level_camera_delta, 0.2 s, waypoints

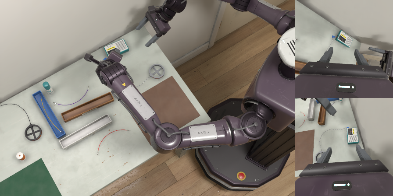R -22 1491 822, -63 71 -33, -46 0 89, 80. L -152 1480 709, 1 76 65, 57 -54 62, 70. Base. Camera 1611, 0 94 34, 100 0 0

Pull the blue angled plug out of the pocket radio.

done
